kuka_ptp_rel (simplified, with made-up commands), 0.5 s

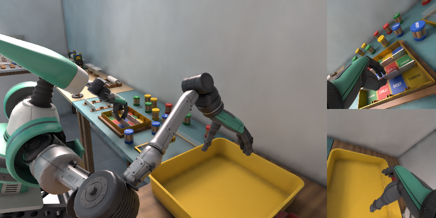R joints 142 80 -87 98 -107 95 -139, 550 -471 189, 0 0 -100, 87 -50 0, 96, tips 15 -12 123, 21 106 124, 4 106 125, -13 107 122, -28 104 102. L joints 126 60 -91 138 62 -90 85, 497 154 39, 7 3 -100, -99 -15 -7, 9, tips 15 -35 125, 24 -59 125, 6 -59 126, -10 -41 64, -22 -39 58. Torso joints 77. Base. Camera 81 -819 541, 53 75 -39, 83 -56 4

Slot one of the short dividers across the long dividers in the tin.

R: PTP_REL {A1 -0.09, A2 -0.03, A3 -0.08, A4 0.09, A5 -0.04, A6 -0.05, A7 0.12}
L: PTP_REL {A1 6.66, A2 4.62, A3 5.52, A4 -3.76, A5 10.77, A6 -1.79, A7 -10.20}
L: GRIP(17.9)
L: SET_thumb({thumb_x -0.2, thumb_y 4.1, thumb_z -1.0})
L: SET_index({index_x 0.2, index_y -3.3, index_z -0.8})
L: SET_middle({middle_x 0.0, middle_y -3.9, middle_z -1.0})
L: SET_ring({ring_x 0.0, ring_y 0.0, ring_z 1.7})
L: SET_little({little_x 0.7, little_y 0.0, little_z 1.5})
